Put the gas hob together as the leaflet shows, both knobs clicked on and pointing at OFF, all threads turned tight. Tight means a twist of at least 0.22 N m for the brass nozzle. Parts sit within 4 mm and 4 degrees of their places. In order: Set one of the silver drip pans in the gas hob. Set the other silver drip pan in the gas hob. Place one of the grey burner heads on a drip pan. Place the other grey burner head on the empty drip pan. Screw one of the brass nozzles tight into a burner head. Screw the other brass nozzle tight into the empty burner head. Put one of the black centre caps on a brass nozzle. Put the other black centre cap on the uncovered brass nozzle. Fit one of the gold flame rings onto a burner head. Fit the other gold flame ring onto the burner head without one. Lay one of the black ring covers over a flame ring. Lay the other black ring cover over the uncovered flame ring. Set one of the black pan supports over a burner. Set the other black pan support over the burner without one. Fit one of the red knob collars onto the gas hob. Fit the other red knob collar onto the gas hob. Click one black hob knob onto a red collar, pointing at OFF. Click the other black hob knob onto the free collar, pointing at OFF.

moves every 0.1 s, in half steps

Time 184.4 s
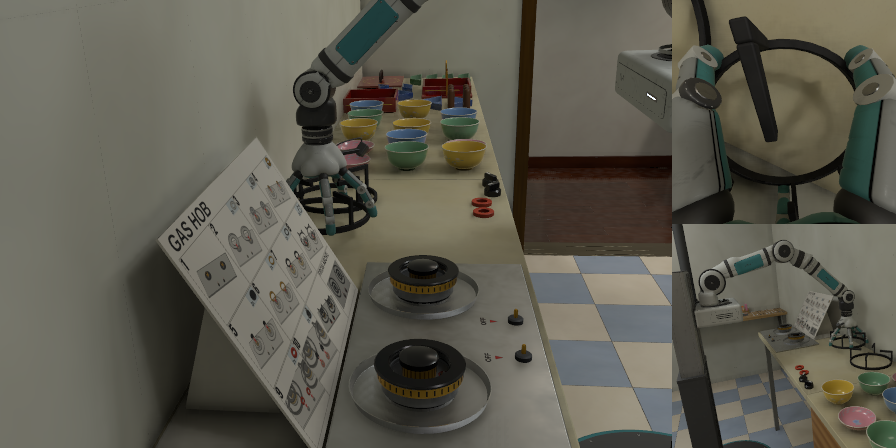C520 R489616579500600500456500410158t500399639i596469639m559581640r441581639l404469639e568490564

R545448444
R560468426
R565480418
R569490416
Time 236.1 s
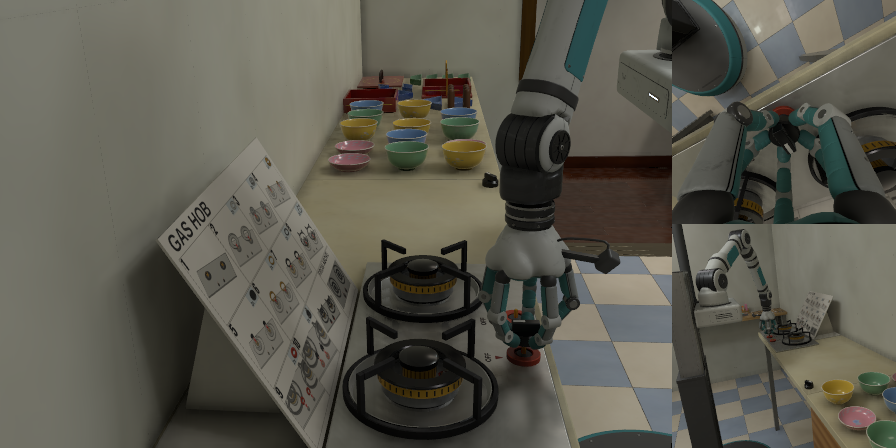C520 R557616453500600495400500501031t500477645i522492645m515519645r486519645l478492645e598469496

R503504501
R503506501498500501500
R503508501
R503508503
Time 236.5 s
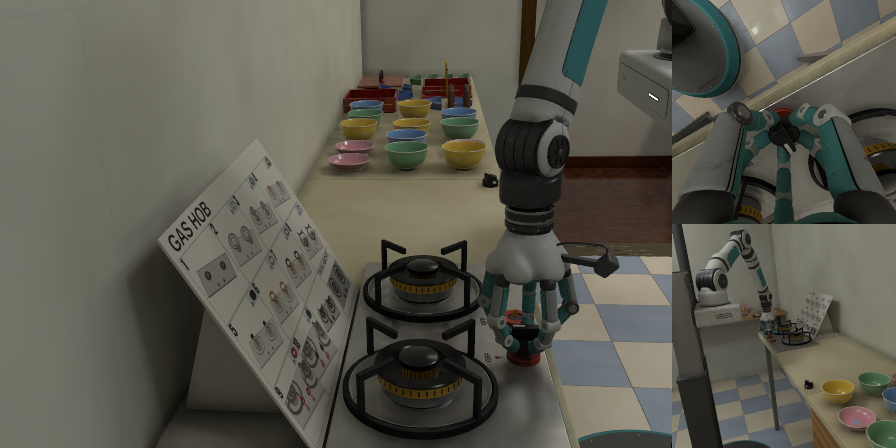C520 R557618453500600494400500501031t500477645i522493645m515519645r486519645l478492645e597470496

R503506501
R503506501
hold
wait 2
R503500503
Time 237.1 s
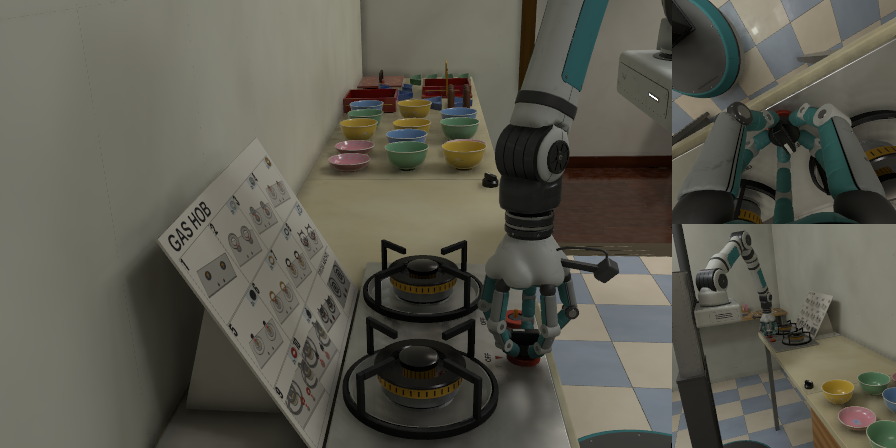C520 R557620453500600494400500501031t500477645i522493645m515519645r486519645l478492645e597471496

R503506503
R503508501
R503508501
R503512503
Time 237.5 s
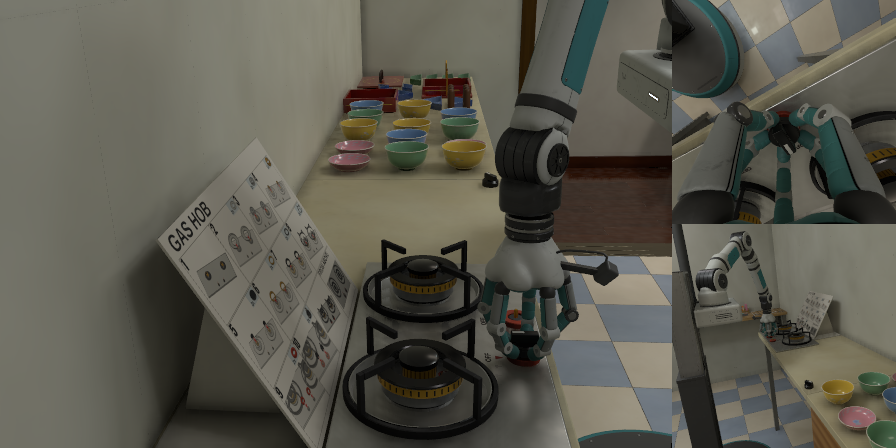C520 R557621453500600494400500501031t500477645i522493645m515519645r486519645l478492644e596472495

R503516503
R503520503
R503522503i478507487m485481487r513482488l521508488
hold
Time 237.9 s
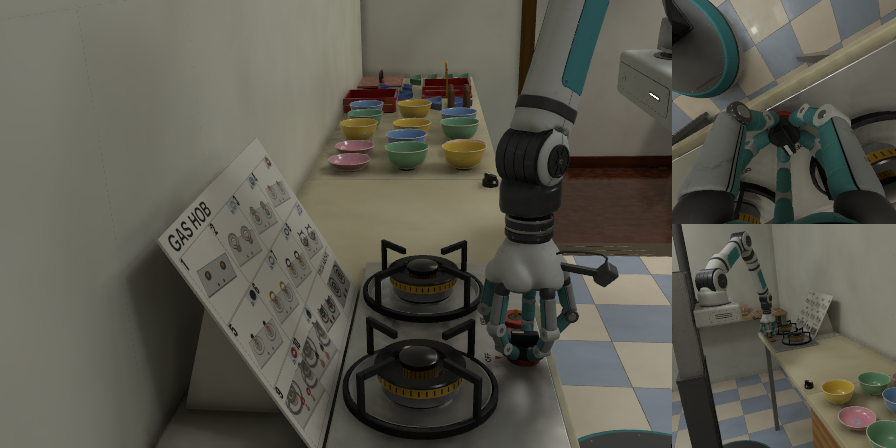C520 R557621453499600494400500501031t500477644i522493645m515519645r486518644l479492644e596473495

hold
hold
R503522503
R503526503
R503528503
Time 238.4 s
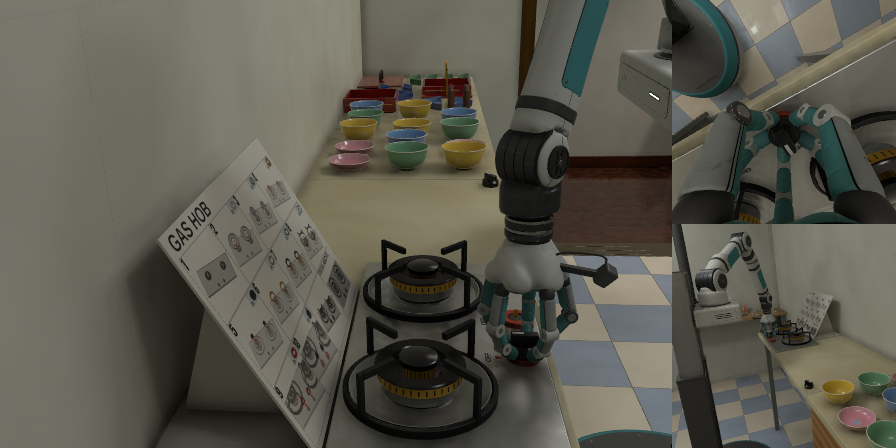C520 R557621453499600494400499501030t500477644i522493645m514519645r487518644l479492643e596473495

R505528502
hold
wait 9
R505522502
R505514502
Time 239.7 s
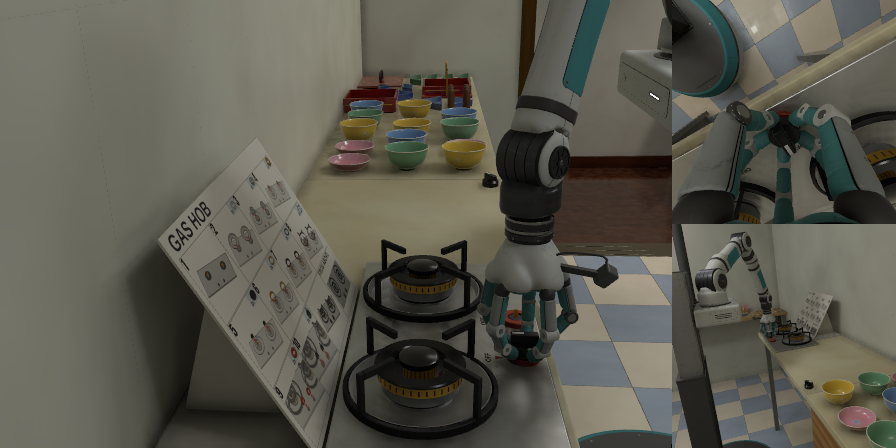C520 R557621453499600494400499501030t500477644i522493645m514519645r487518644l479492643e596473495

R505504502
R505498502
R503496503
R503496503
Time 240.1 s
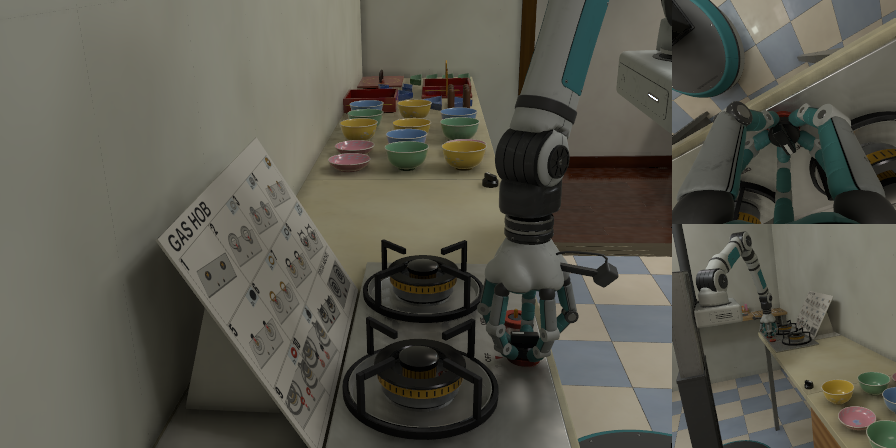C520 R557621453500600494400500501031t500477645i522493645m514519645r486518644l479492644e596472495

Rt500513494i480506488m488483489r512485490l518507490
Rt500514493i478507487m487482488r513483488l520507489
Rt500515492i477508486m486481487r514482487l521508488
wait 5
Rt500513494i480506489m488483490r512484490l518507490
Rt500506497i491503496m495493496r505493496l508503496
Rt500499500i500501500m500500501r500500501l500500501
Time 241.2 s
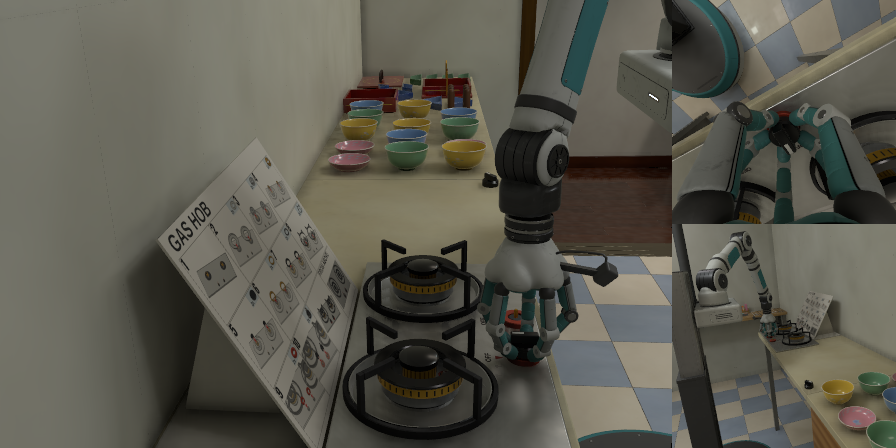C520 R557621453500600494400500501032t500476645i523493646m515520645r486519645l478492644e596472495

R503496503i501500500m500501500r500501500l499500500
Rt500499500
R503494501i500500499m500500499r500500499l500500499
R503480501t500498499i501499499m500501499r499501499l498499499
R503464503t500497500i502499499m501501499r498501499l497499500
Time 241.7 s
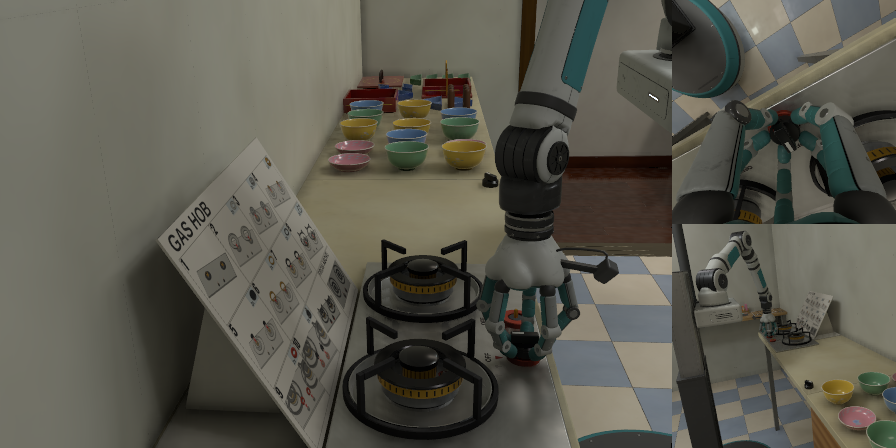C520 R557619453500600494400500501037t500474645i525492646m516522645r485521645l476491645e597471496

R503456507t500498500l498499500
R505458518t500497501i504499500m502502501r498503501l497499501
R508470544t500497501m502503501r498503501l496499501
R511482575t500497501i503499501r498503502l496499502
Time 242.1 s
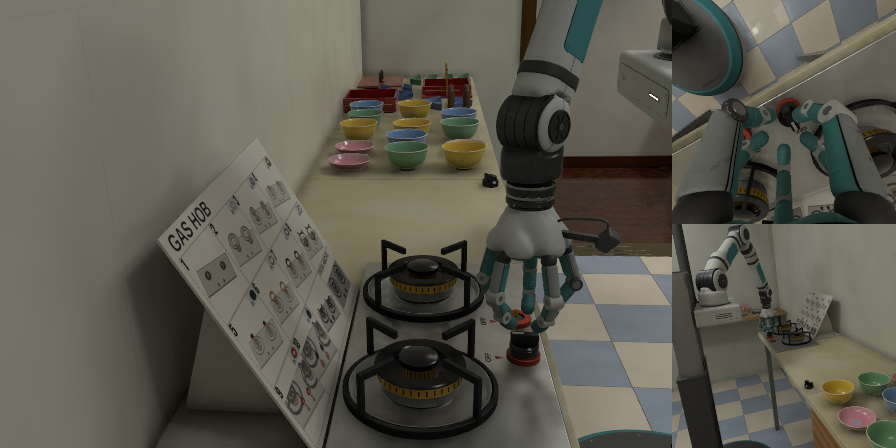C520 R558611458500600494400500501042t500471645i529491646m517524646r483523645l473490645e599463501

R515490595t500498501m501502501r498502501
R518496604t500498501m501501501r499502501l498500501
R519500606502502499500
R520500608
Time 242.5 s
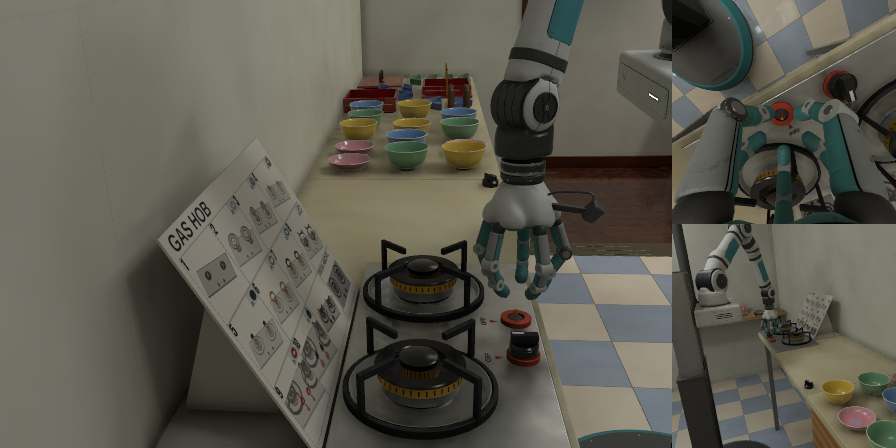C520 R561610480500600494400500502047t500468647i530491646m519526647r482525646l470490646e599456511

R520500608502500499500
R519498606
R517498607
R520500608503500501500
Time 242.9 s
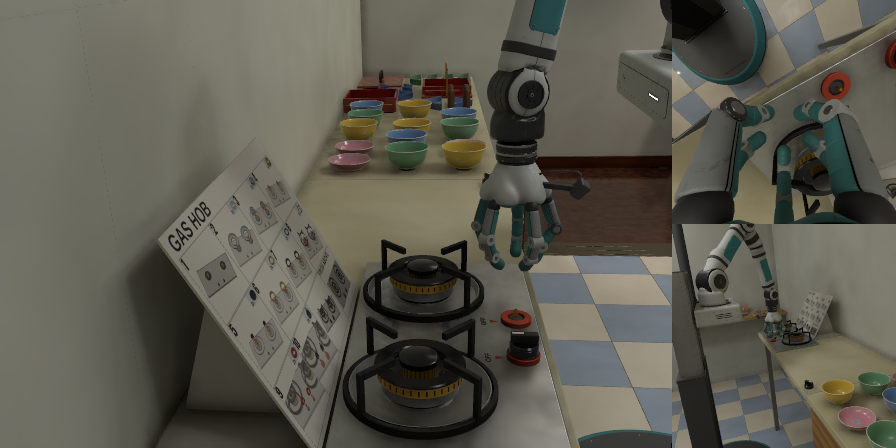C520 R564610504500600494400500502048t500468647i530491646m519526647r482526646l470490646e597452523

R520500608
R519500606
R517500607504500499500
R518500609
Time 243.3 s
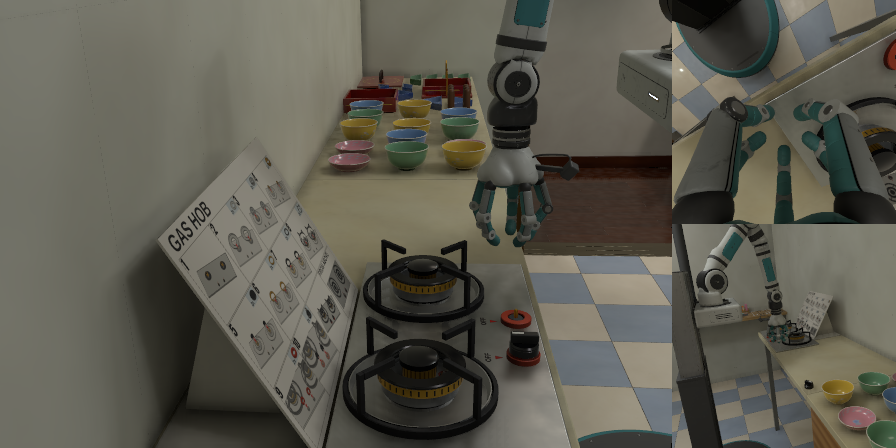C520 R568610527500600495400500502048t500468647i530491646m519526647r482526646l470490646e595450536

R520500608
R520502608503500501500
R517502607
R519500606
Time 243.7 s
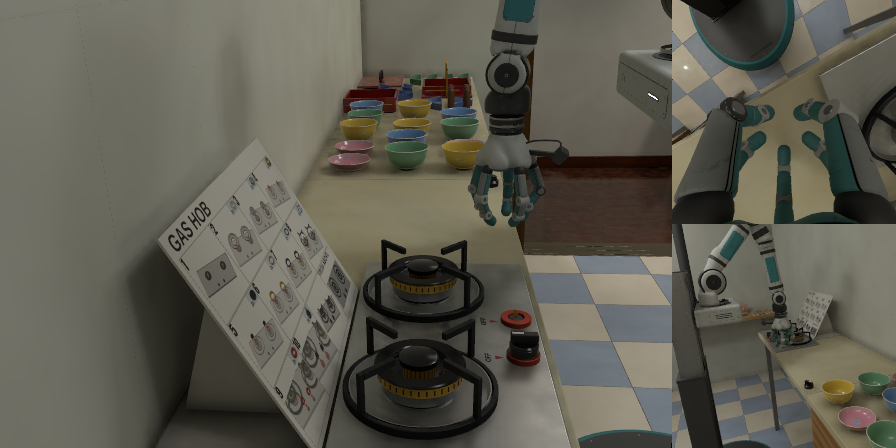C520 R572610551500600496400500502048t500468647i530491646m519526647r482526646l470490646e595449552

R520500608
R518500609
R518502609504500500500
R518502609
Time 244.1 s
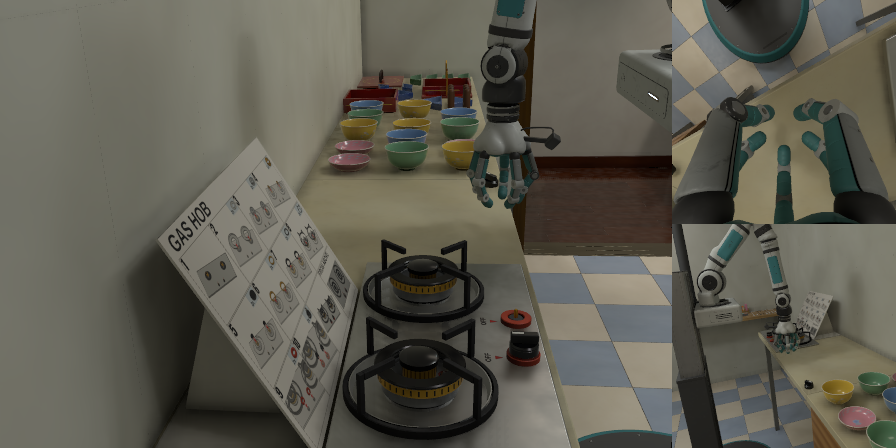C520 R575610575500600497400500502048t500468647i530491646m519526647r482526646l470490646e598449568

R518500609
R518500609
R517500607
R517500607504500499500
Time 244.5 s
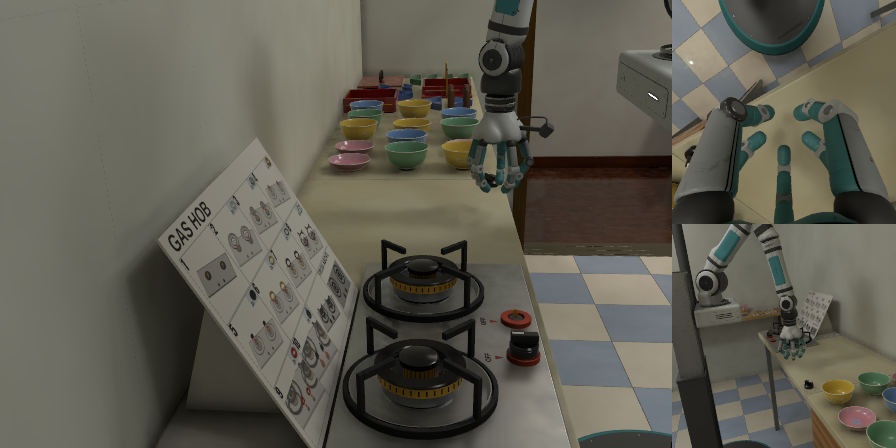C520 R579611598500600497400500502048t500468647i530491646m519526647r482526646l470490646e604451583

R518500609
R515500608
R515500608
R519500606503500501500
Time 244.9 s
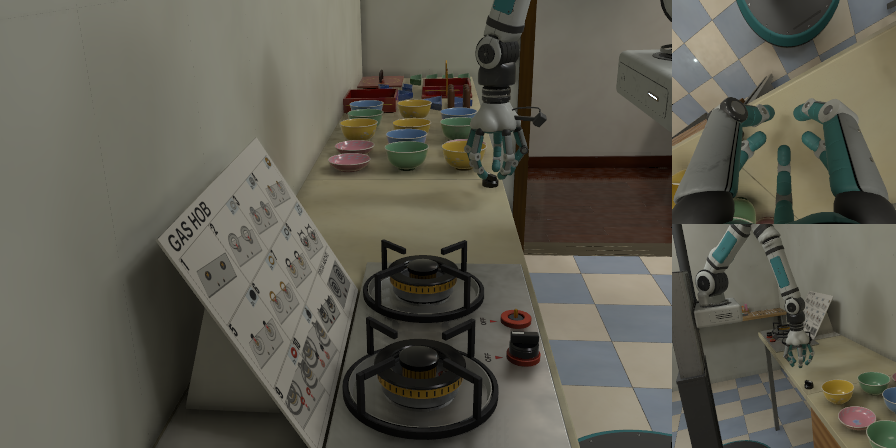C520 R583611622500600498400500502048t500468647i530491646m519526647r482526646l470490646e609454594

R518502604
R517504596
R513508574504500499500
R508512550
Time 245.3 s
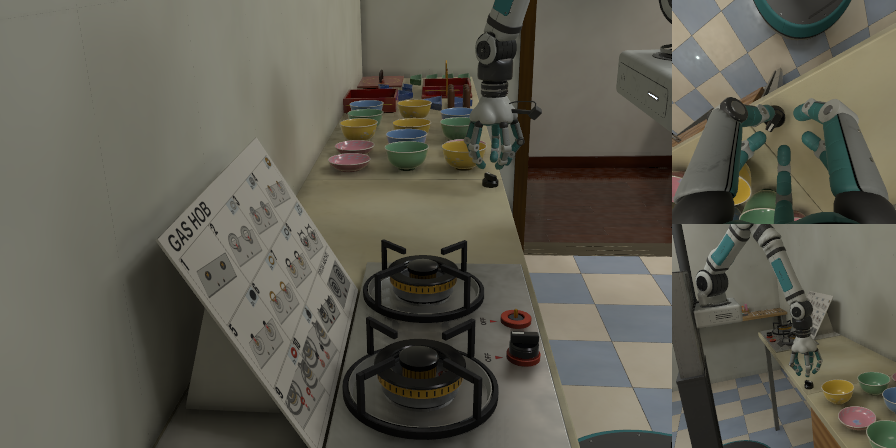C520 R586612643500600499400500502048t500468647i530491646m519526647r482526646l470490646e613460604

R505510524
R502506506
hold
hold
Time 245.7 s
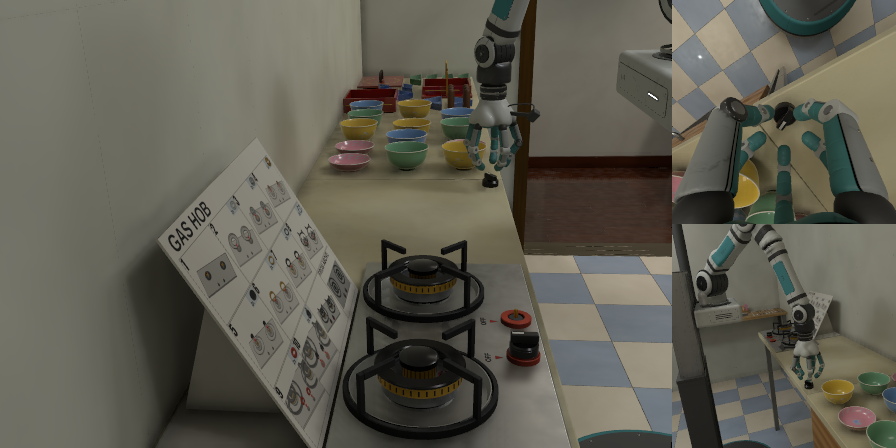C520 R586614647500600500400500502048t500468647i530491646m519526647r482526646l470490646e613462606

hold
R502498499
hold
R501498497
R500498496
hold
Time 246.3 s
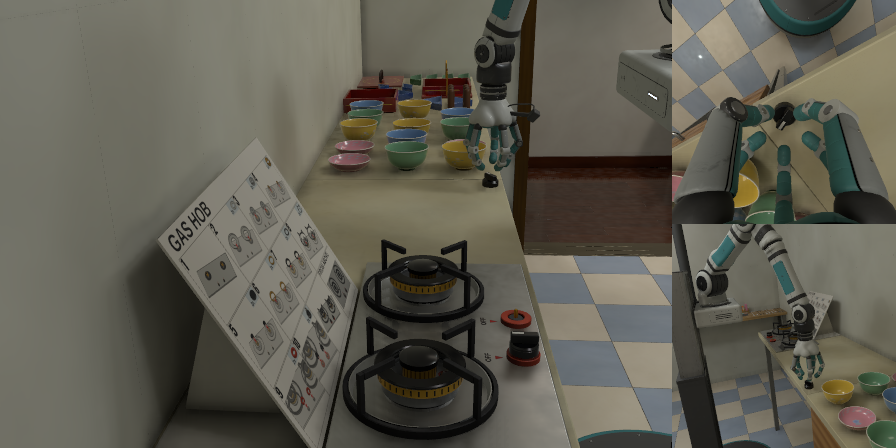C520 R586614647500600500400500502048t500468647i530491646m519526647r482526646l470490646e613462606

hold
hold
R501516497
R503534497498500501500
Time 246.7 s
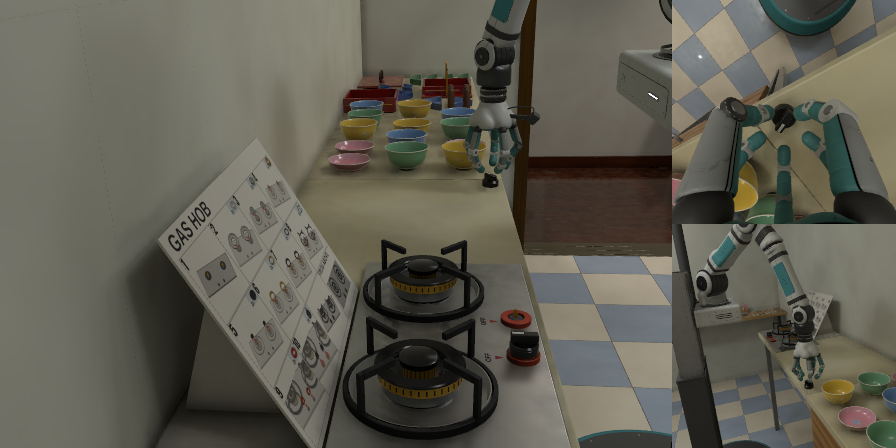C520 R586617646500600500400500502048t500468647i530491646m519526647r482526646l470490646e612463607

R501544497
R502542499t500502500i499500500m499499500r501499500l501501500
R502526499t500505500i495501500m497496500r503496500l505502500
R502510499t500509500i492502500m495493500r505493500l508503500
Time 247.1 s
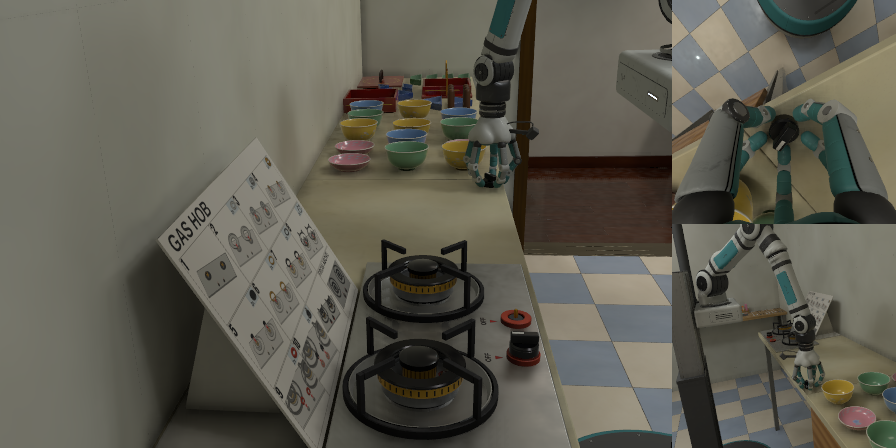C520 R586625647500600499400500502042t500471647i528491647m517524647r483524646l472491647e610469611

R501502497t500510500i490503500m493491500r506491500l510503500
Rt500503499i496501499m497496499r502497499l504501499
Rt500508496i489504494m492490494r507490494l511504494
Rt500515491i480507487m487482486r513482487l521507487
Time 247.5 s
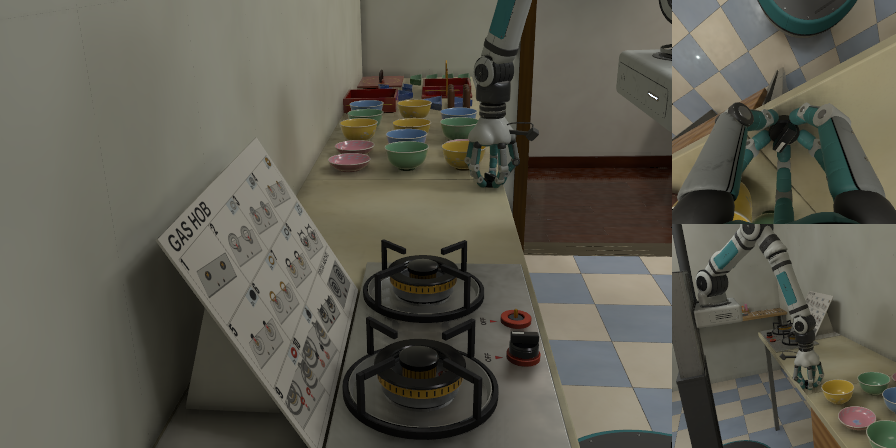C520 R586625646500600499400500502033t500476646i523492646m514520647r486520646l477493646e610470611

Rt500519489i476508484m485478483r516479484l525508484
Rt500518490i477507486m486480485r515480486l524507485
R501496497m486481487r514481487l524507486
R498484490m486482487
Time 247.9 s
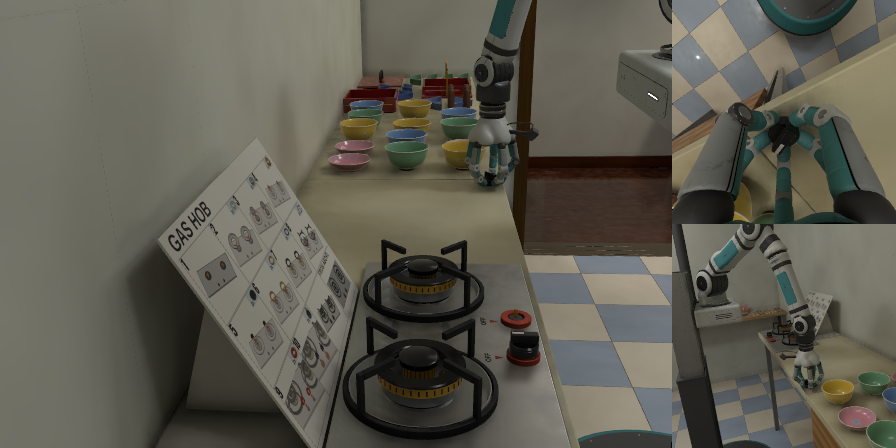C520 R586624646500600499400500502030t500477646i522493645m514518645r486518645l477493645e610470611

R491470478500496500500r514482487l524506486
R476466453500490500500
R460470429500486500500
R453476415500482500500
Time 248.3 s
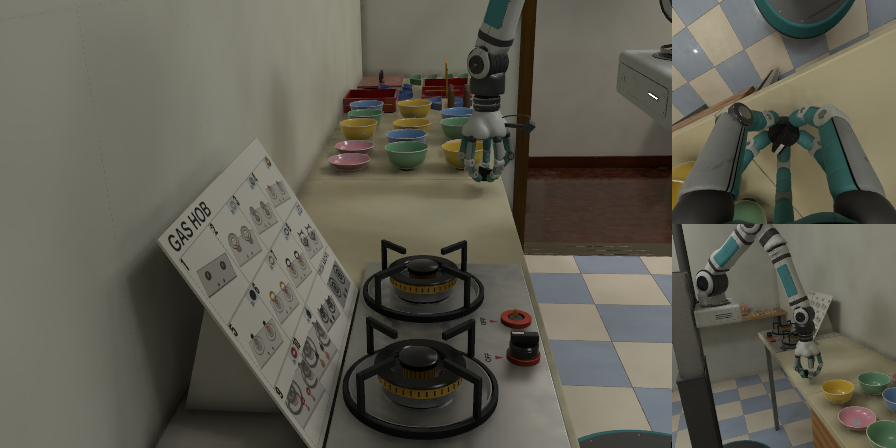C520 R579618634500600500400500493030t500477646i522493645m514518645r486518645l477493645e607464603

R453482409501482502500i478506487
R459488402501482502500
R466490399500482500500
R474490398498482501500
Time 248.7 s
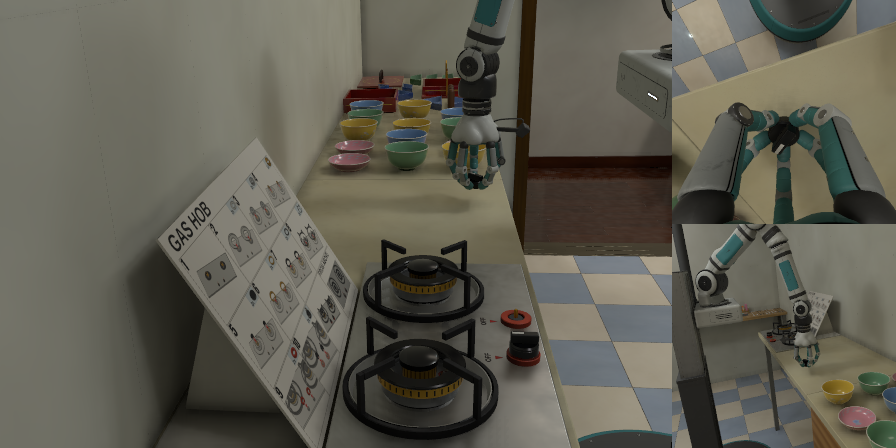C520 R570616613500600500402500479030t500477646i522493645m514518645r486518645l477493645e600459591

R480490396498482501500i477505488
R483490398500482500500
R486490396500482500500
R488490395498482501500
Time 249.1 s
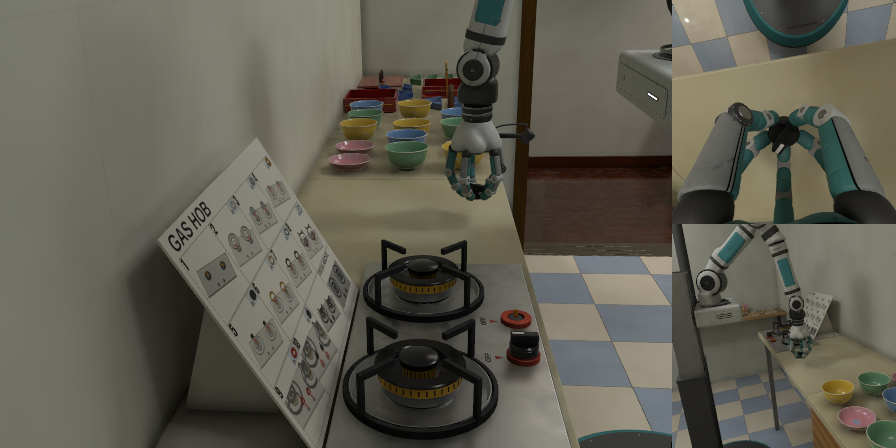C520 R567614589500600501406501466030t500476646i522493645m514518645r486518645l477493645e595455577

R490490395498482501500
R491490397498482501500i477505487m486482488l524505486
R491490397498482501500
R493490396498482501500
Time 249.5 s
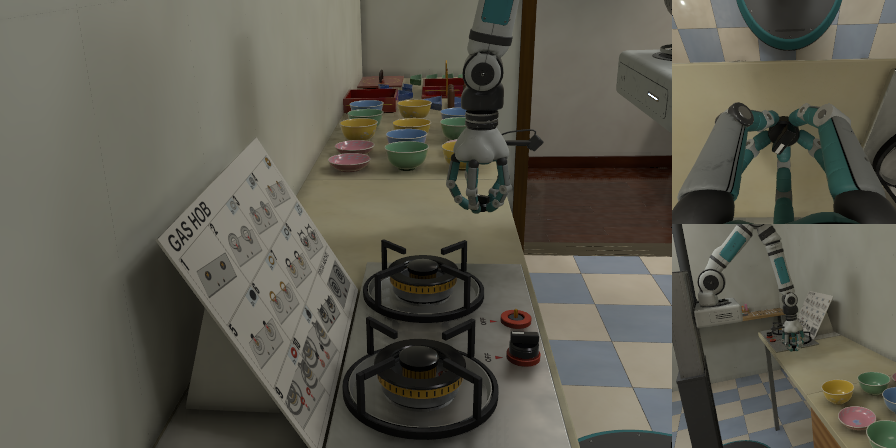C520 R564612566500600501412500453030t500477646i522493645m514518645r486518645l477493645e593452562

R493490396498480501500
R494492395497482499500
R494492395497482499500
R493490398498482501500
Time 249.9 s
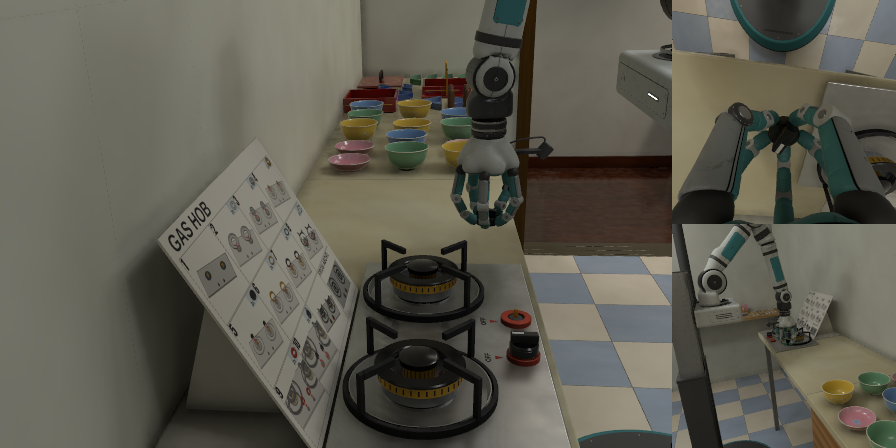C520 R563610542501600500419501441030t500476646i522493645m514518645r486518645l477493645e593450546

R495490397498482501500
R497490396498482501500
R495490397498482501500
R494488395498482501500t500518490i477504487l524504486
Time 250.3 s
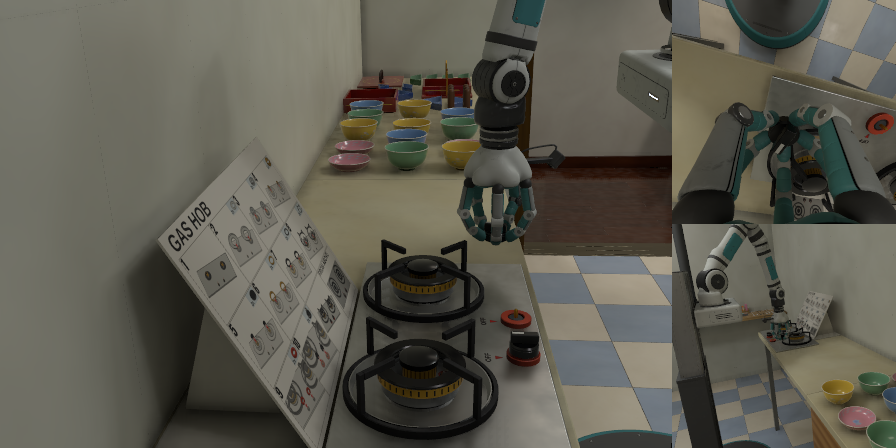C520 R561608519500600500428500430030t500476646i522493645m514518645r486518645l477493645e596450532

R497490396497482499500
R497490396497480499500
R497490396498482501500
R497494396498482501500
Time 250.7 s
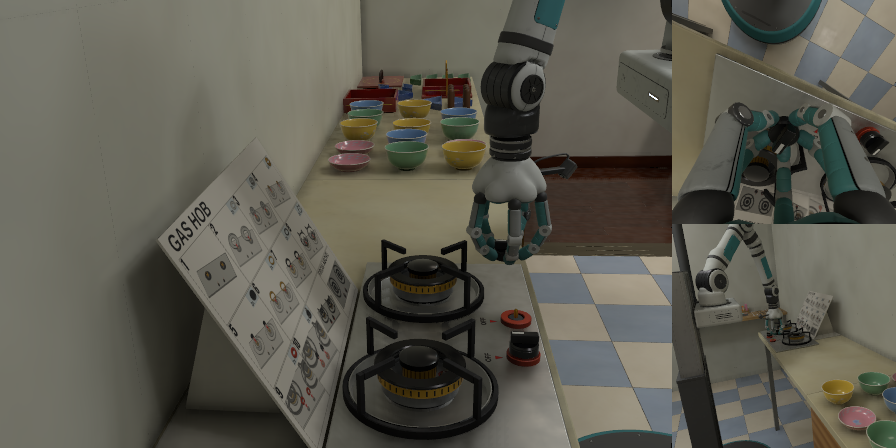C520 R561606495500600500439500421030t500476646i522492645m514518645r486518645l478493645e599452520

R498500400499482498500
R500512416499484498500
R500524438498488501500
R500532466
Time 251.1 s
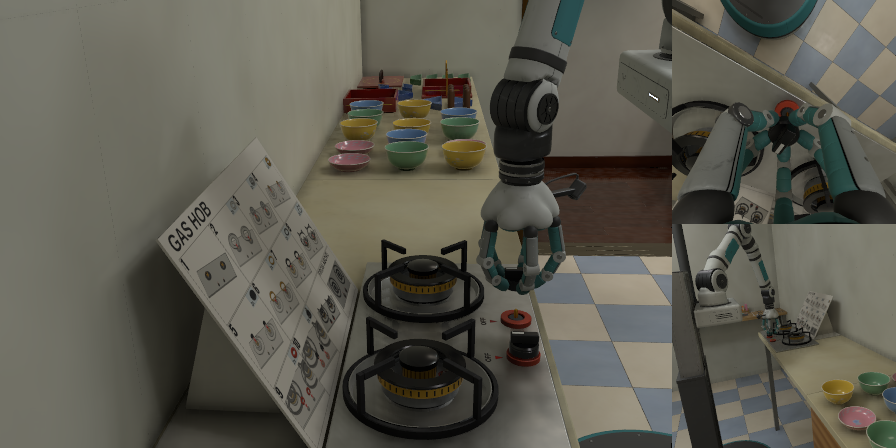C520 R560610478501600500448501415030t500476646i522492645m514518645r486518645l478493645e599458509

R500534489498498501500
R503524501
R501510502
hold
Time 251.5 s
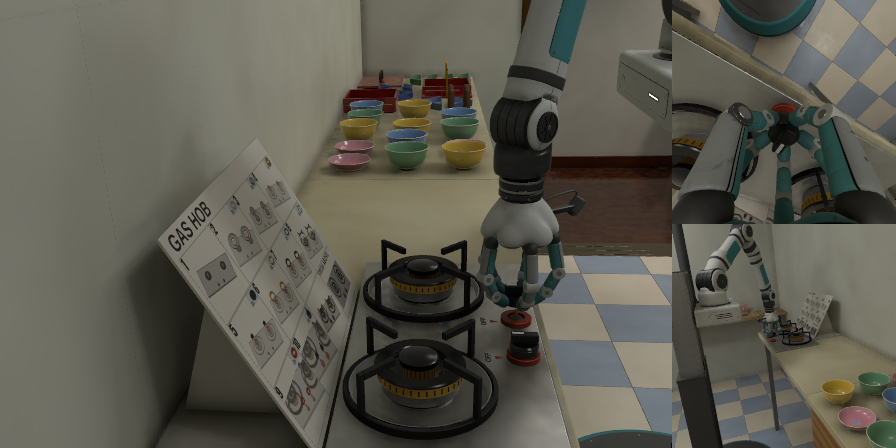C520 R560615477501600500448500414030t500476646i522492645m514518645r486518645l478493645e596462506

hold
R503498503t500518489i477504487m486483488l525503486
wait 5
R503498503
hold
hold
hold
R501502502i477503487r514483487
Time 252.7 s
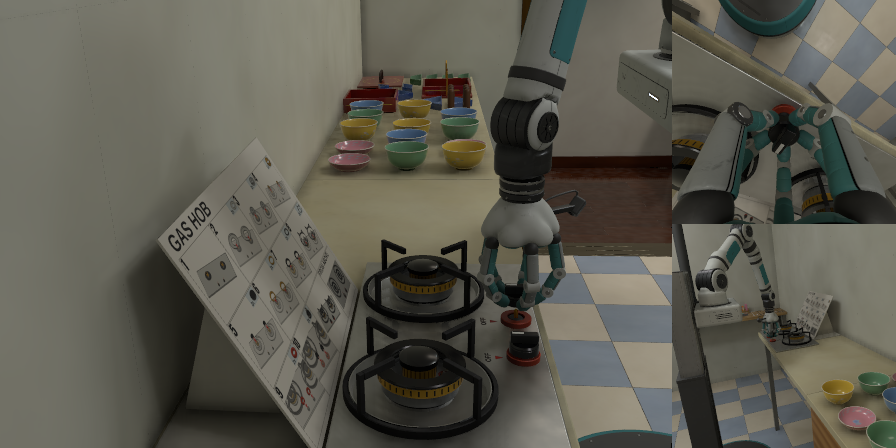C520 R560615478501600500448500414030t500476645i522492645m514518645r486518645l478492645e596462506

R501506502
R501508502
R501508502
R503508501
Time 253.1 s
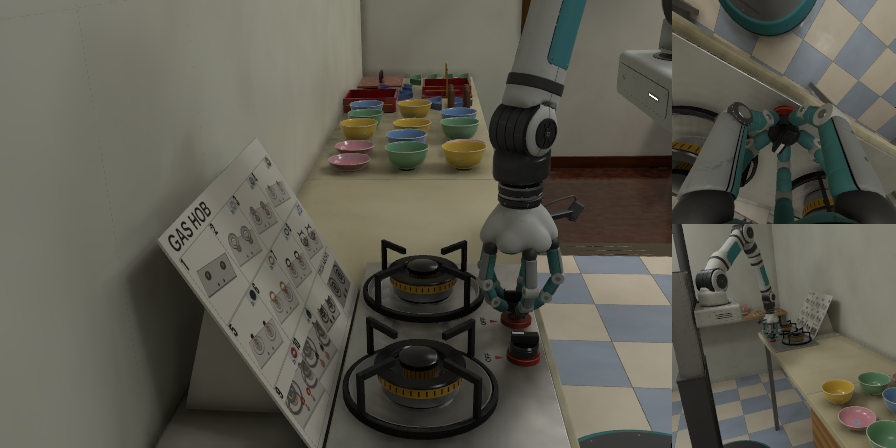C520 R560618478501600500448500414030t500476645i522492645m514518645r487518645l478492645e595463506

R503510501
R503508501
R503504501
hold
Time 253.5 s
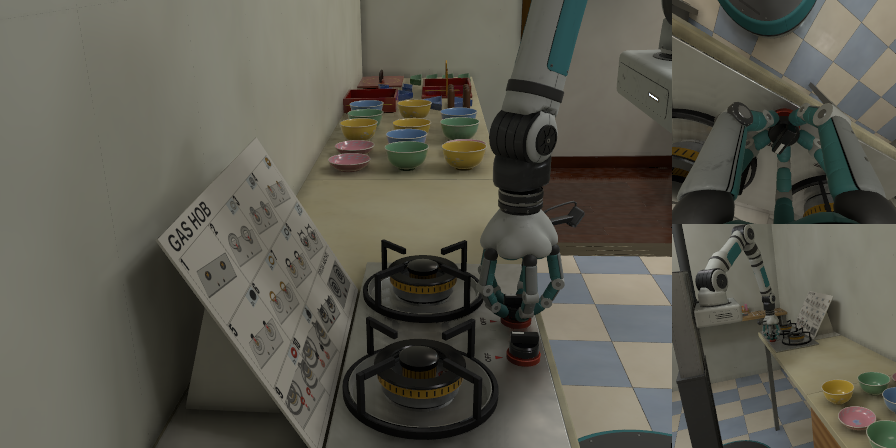C520 R560619478501600500448500414030t500476645i522492645m514518645r487518645l478492645e594465505

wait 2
R501502502
R501508502500502500500
R503510501
R503508503
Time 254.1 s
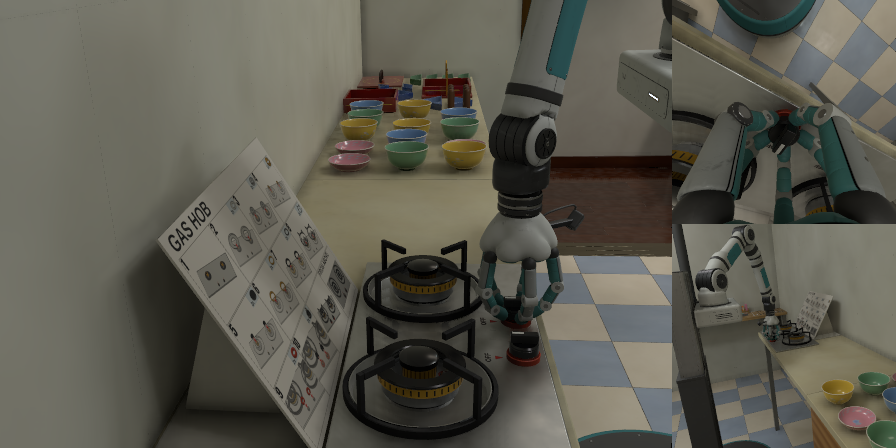C520 R560621477501600500447500415030t500477645i522492645m514518645r487518645l478492645e594466504

R503512503
R503518503
R503520503t500519490i476503488m486484489r513484489
R503520503t500517491i477508487m485482487r513482487l523508487
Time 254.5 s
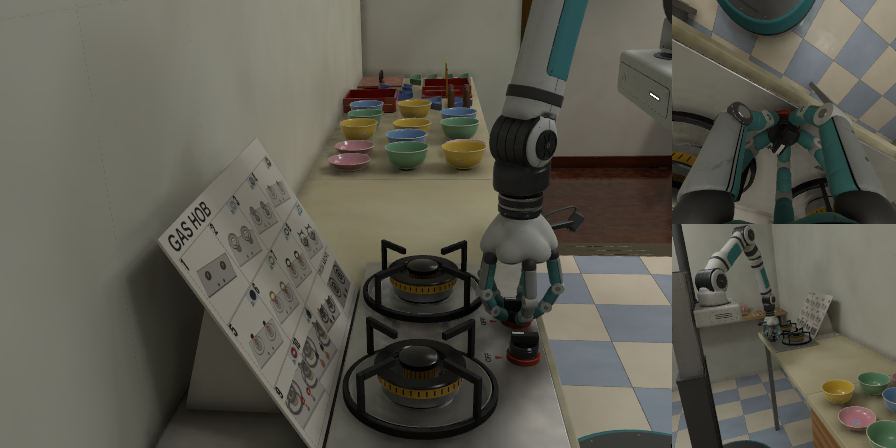C520 R560621477500600500447500415029t500477645i523492645m514518645r487518644l478492644e593466504

hold
hold
R503516503
R503510503
R503502503
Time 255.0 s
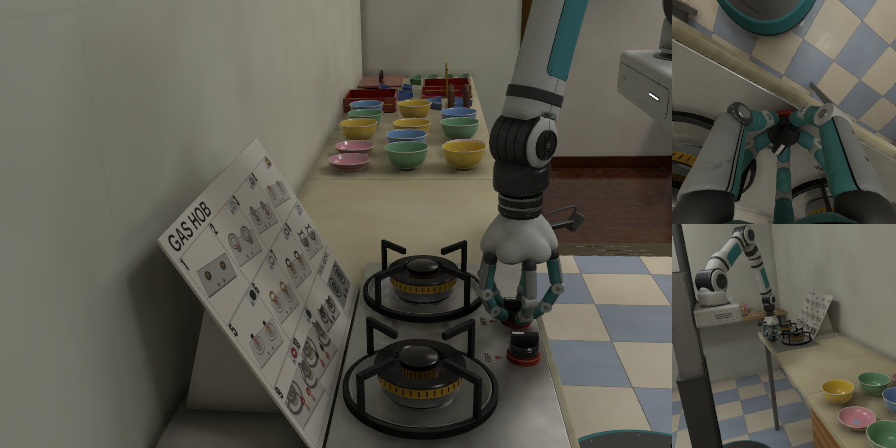C520 R560621477501600500447500415029t500477645i523493644m514518645r487518644l478493644e594466504

R503496503
R503494503
hold
hold
R503498503
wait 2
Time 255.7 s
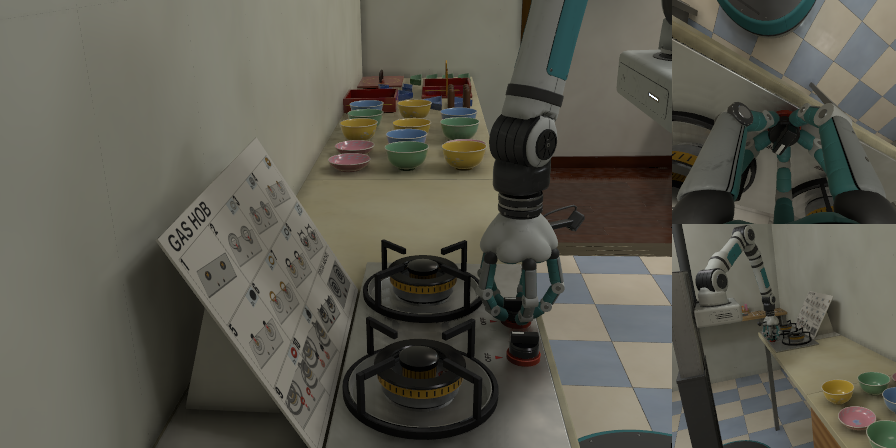C520 R560621477501600500447501415030t500477645i523493645m514518645r487518645l478493645e594466504

Rm485480486
R503498501
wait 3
R503496501t500512495i483505492m489486491r510486492l517505492
R503494503t500503499i495502498m497496498r503496498l505501498
Rt500499500i501500500m501500500r500500499l500501500
Rr500500499l500500499
